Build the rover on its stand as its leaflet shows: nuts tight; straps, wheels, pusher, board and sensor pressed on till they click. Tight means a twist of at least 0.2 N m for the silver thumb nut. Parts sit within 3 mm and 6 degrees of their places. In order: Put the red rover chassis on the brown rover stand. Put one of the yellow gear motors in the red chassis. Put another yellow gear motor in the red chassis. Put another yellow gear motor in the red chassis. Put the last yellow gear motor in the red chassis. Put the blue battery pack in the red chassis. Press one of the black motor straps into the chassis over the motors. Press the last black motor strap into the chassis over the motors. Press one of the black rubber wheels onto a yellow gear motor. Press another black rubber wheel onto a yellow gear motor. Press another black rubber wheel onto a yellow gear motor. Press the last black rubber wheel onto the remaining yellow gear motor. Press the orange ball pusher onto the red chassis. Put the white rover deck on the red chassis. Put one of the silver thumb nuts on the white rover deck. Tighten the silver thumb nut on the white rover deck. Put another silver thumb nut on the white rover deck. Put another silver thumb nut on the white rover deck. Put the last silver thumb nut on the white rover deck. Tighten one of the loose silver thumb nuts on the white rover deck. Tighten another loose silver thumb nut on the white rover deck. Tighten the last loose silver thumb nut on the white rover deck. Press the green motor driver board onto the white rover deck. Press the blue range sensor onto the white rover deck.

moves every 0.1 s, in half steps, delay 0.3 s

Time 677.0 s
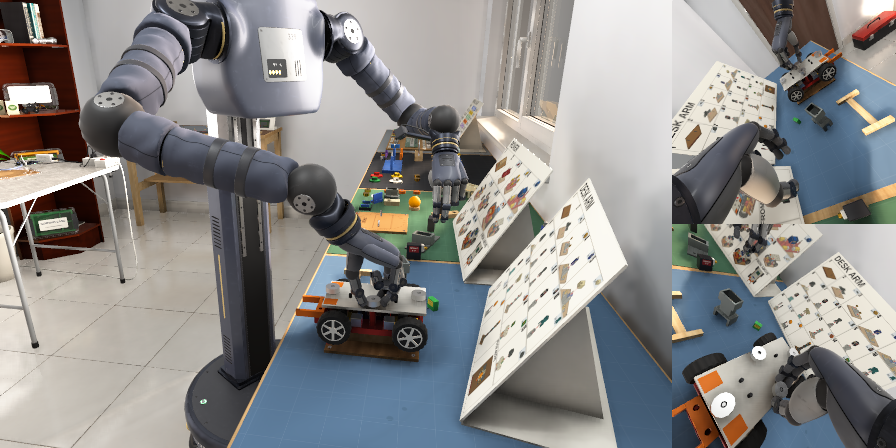C519 R513590419499600500598501520018t515531624i524564625m506564625r490540564l479539558e415521424 L556580498500600500507500600037t514480625i523427625m507427625r490460566l479461559e556539601

R499498502500578500500t502515496r500500497l500500498e489548529
R502498501498584499500t503517495i498492498m500491497r500500497l500500498
R502498501497592501500t503520493i499490497m500489496l500500498
R502498501499594502500t503519493m500490496r500501497l500501498
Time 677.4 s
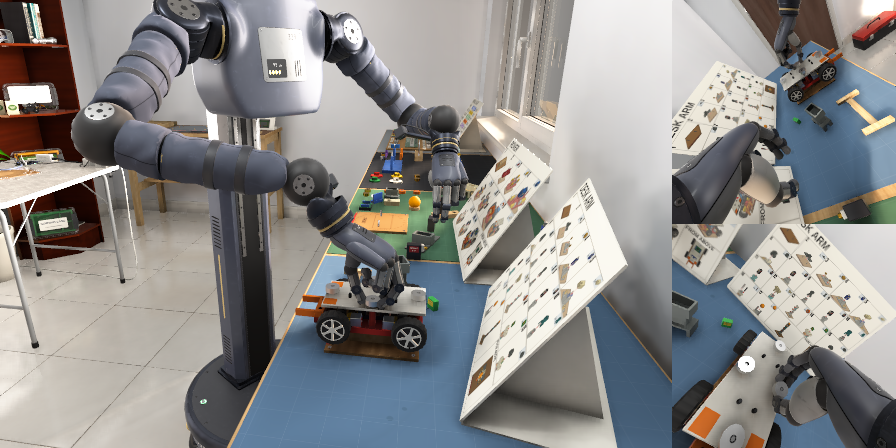C519 R513590419499600501597501476017t514532624i524564625m506564625r490540561l479540555e411525427 L556580498500600500507500600037t514480625i523427625m507427625r490460566l479461559e556539601

R504500500500596500500t503518494i499491497l500501498
R504498500500596500500t503517494i498492497m499491496e571542541
R502498501499596502500t503516495i498493498r499501499l500501499
R502498501499594502500m500492497
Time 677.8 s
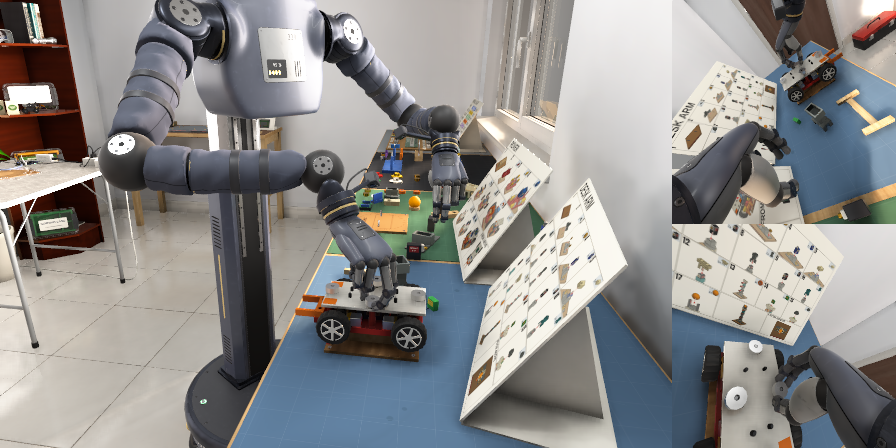C519 R513590419500600501561501420017t515532624i524563625m506563625r491541558l479540553e415537435 L556580498500600500507500600037t514480625i523427625m507427625r490460566l479461559e556540601

R503498499499594502500r499501499l500501499
R503498499501596503500t503516495r500502499e596508542
R502498501501578503500
R502498501501540503500
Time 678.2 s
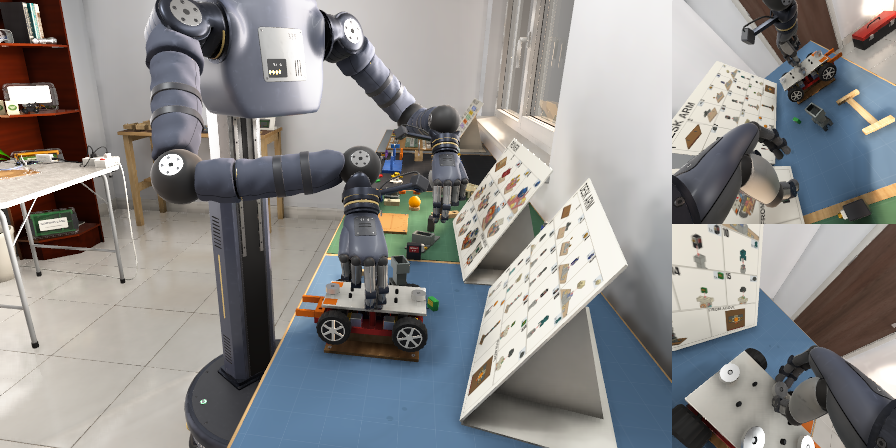C519 R513590419501600500493500400017t515531624i524563625m506563625r490542556l478541551e431546444 L556580498500600500507500600037t514480625i523427625m507427625r490460566l479461559e556539601

Rt503515495i499494498
Rt502509497i499496499m500495498
hold
hold
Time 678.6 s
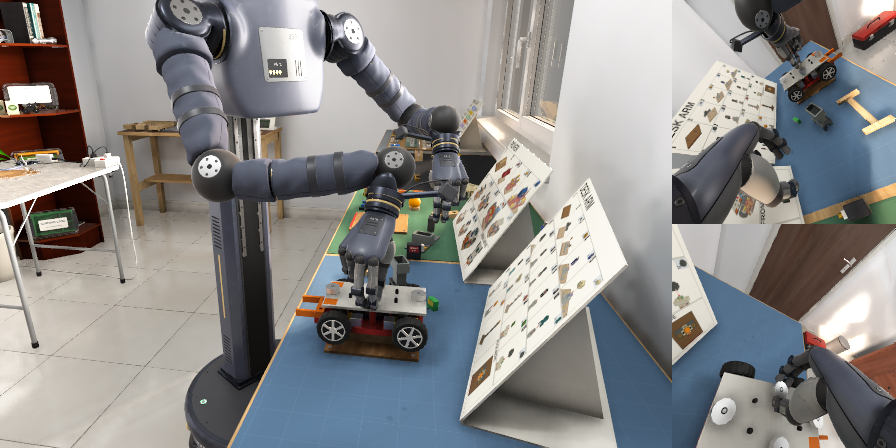C519 R514590419500600500451500413017t515531624i524563625m506563625r490543556l478542551e446547451 L556580498500600500507500600037t514480625i523427625m507427625r490460566l479461559e556539601

Rt502511497
Ri499495498m499494497
Rt502512497
Ri499494498
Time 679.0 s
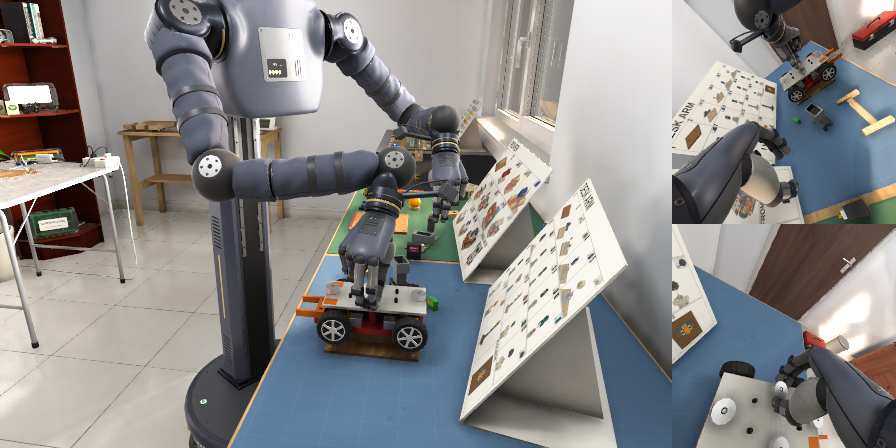C519 R514590419500600501451500413018t515531624i524564625m507564625r490543556l478542551e446547451 L556580498500600500507500600037t514480625i523427625m507427625r490460566l479461559e556539601

Rt502513496
Ri499493498m500493497
hold
hold
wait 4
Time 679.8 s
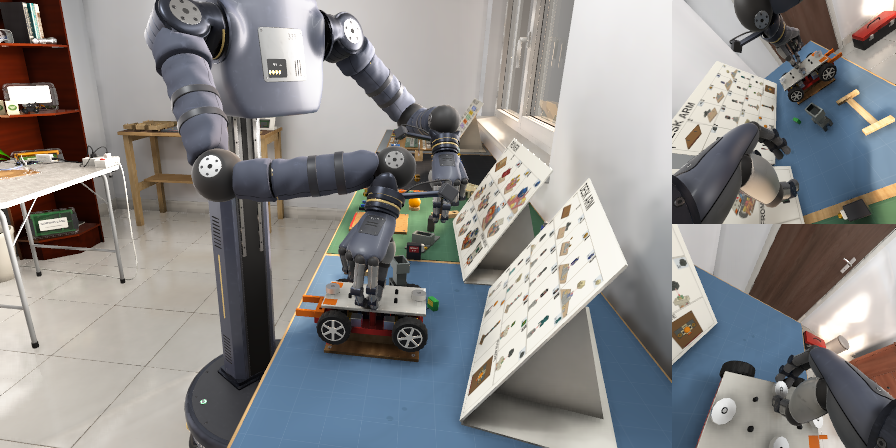C519 R514590419500600501451500413017t515532624i524564625m506563625r490543556l478542551e446547451 L556580498500600500507500600037t514480625i523427625m507427625r490460566l479461559e556539601

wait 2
Rt501507498i499496499m500496499
R498496499500498500500t500501500i500499500m500499500
R500494500500490500500t500499500i500501500m500501500
R500494500498478499500t500498500i500503500m500503500
R500496500498450499500t500497500i500504500m500504500
